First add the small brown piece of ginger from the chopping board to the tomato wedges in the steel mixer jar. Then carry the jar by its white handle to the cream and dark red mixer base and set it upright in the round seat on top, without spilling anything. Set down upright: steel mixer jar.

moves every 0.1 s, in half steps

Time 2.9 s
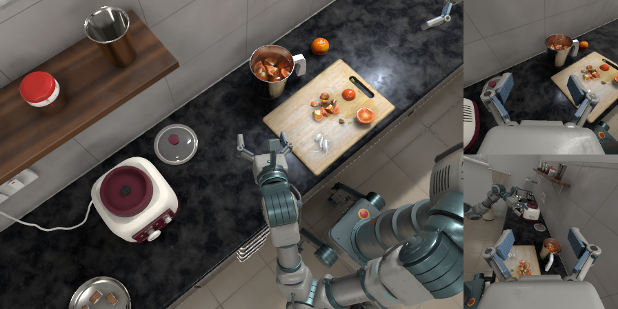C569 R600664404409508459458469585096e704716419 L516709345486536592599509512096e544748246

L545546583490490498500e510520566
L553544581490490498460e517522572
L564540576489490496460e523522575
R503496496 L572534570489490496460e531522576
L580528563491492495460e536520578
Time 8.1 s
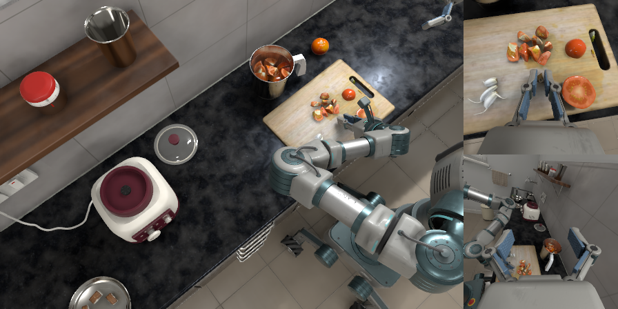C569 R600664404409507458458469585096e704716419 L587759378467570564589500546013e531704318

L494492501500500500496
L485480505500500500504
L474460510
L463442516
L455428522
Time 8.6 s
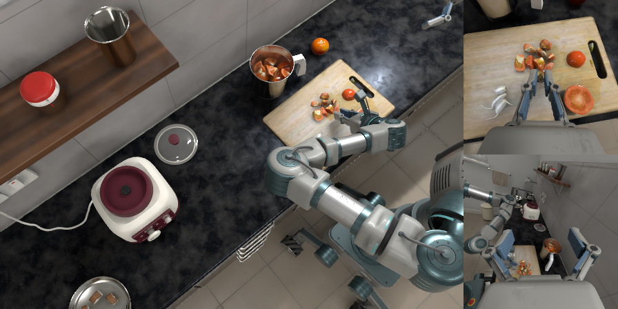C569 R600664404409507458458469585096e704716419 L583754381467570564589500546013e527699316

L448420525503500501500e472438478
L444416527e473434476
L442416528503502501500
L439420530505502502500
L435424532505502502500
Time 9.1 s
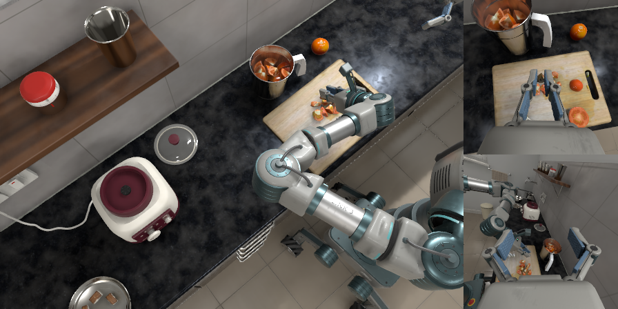C569 R600664404409507458458469585096e705716419 L567731389467568566589500545013e519683308

L430434534505502502500
L423446538e485470469
L415464541505502502500e486480471
L412480543505504502500e488494475
L410496544e492506484
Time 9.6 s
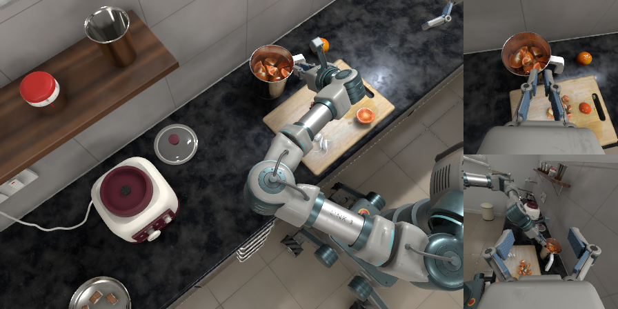C569 R600665404409507458458469585096e704717419 L546720401468565568590500543013e515677299

L408498545505502502500e496506491
L420514537505502502500
L440534527504502503500
L463540516
L485538505
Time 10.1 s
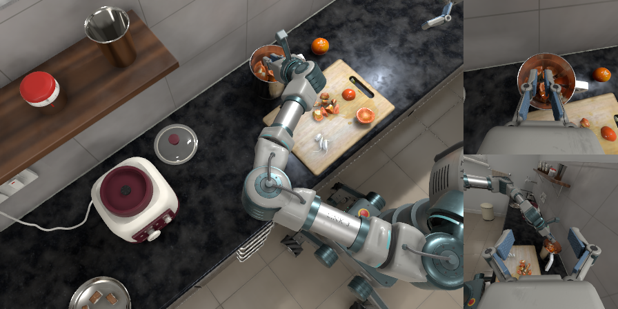C569 R600664404409507459458469585096e705716419 L527726411468563571591500541013e514681298

L499526498
L503514496
hold
hold
hold
hold
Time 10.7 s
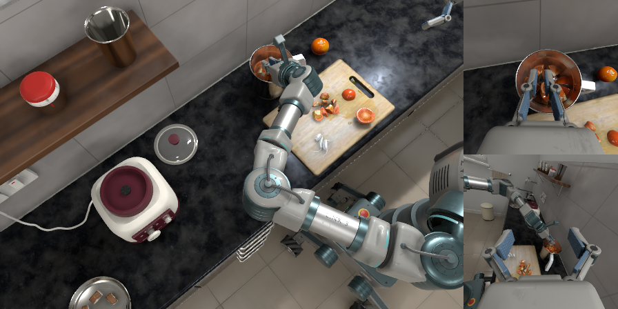C569 R600664404409507458458469585096e705716419 L527730412468563571591500541013e515683298

L501498497500500500513
hold
hold
L500496496
L503494496
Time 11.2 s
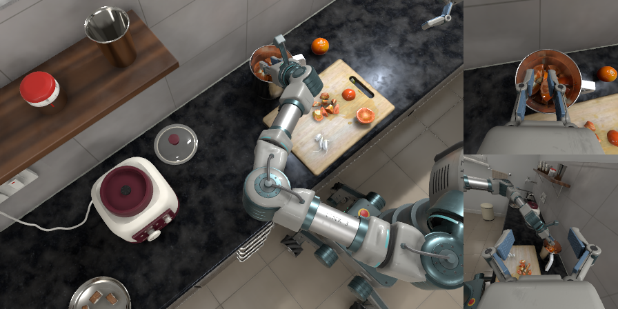C569 R600664404409507458458469585096e705716419 L527730411468563571591500541026e515683298

L508480498
L519466498
L538454497499502498500e506470513
L559454498496504497521
L581472496494506496500
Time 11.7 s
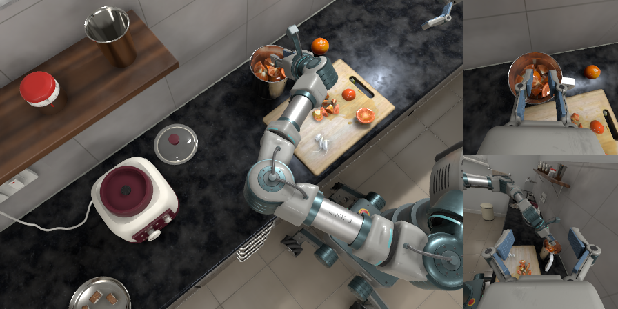C569 R600664404409507458458469585096e705716419 L537721411470565570592500540035e516678301

L595494494491506495500
L599508494489508496500
L596518496489508496500e526496545
L572542501492506497500
L544562508495506498500
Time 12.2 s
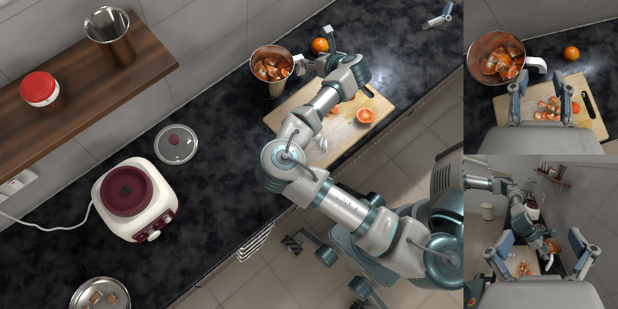C569 R601664404409507458458469585096e705716419 L560728411476571566594500534047e522678312

L517572512
L499568512
L493552508500502500500
L495532504
L498514501
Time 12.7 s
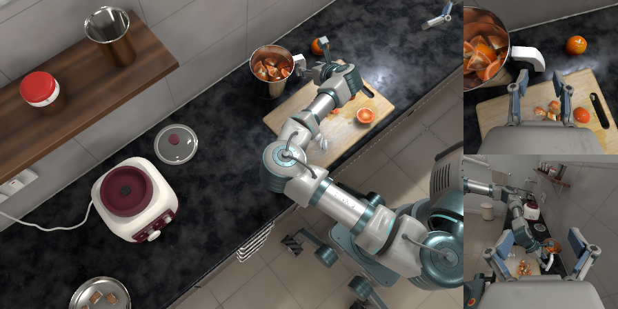C569 R600664404409507458458469585096e705716419 L561742414478572566595500532047e524688315

L499504498
hold
hold
hold
L496508506
L493522517e511508513
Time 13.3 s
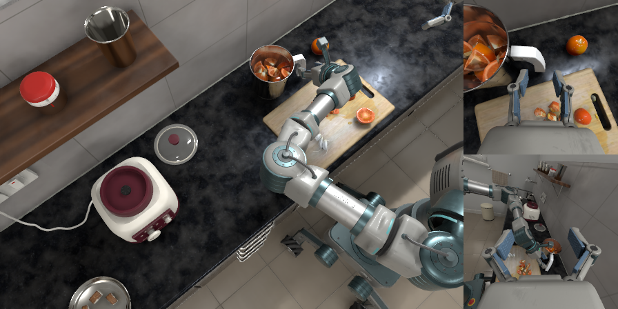C569 R600664404409507458458469585096e705716419 L560744415478572566595500532047e525689315

L491532522500502500500
L490532525
L490532525
L488528526
L493524521
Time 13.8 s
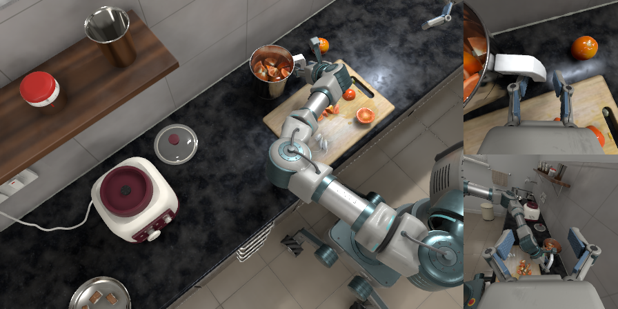C569 R600664404409507458458469585096e705716419 L558753423479572566595500531047e529693319

L492516515
L496508506
L498502501
hold
hold
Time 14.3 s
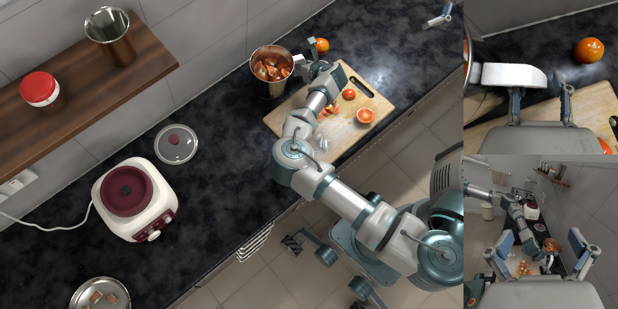C569 R600664404409507458458469585096e705716419 L557756426479572566595500531047e530696321

hold
L501496497501500502460
L501496497500500500460
L501496497500500500460
L498496496500500500466
hold
